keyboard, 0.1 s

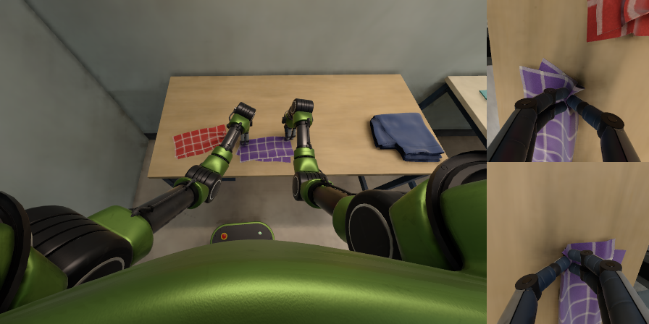R 242 807 529, 4 97 -25, 19 -25 -95, 0, tips 0 -6 146, 12 9 146, -12 7 147. L 5 806 500, 3 97 -25, -10 25 96, 0, tips 0 7 145, 12 -7 146, -12 -7 145. Base. Camera 1661, 0 91 42, 100 0 0

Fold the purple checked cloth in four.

R> d2 f2 w5 i1 L> d3 f3 i1 q1
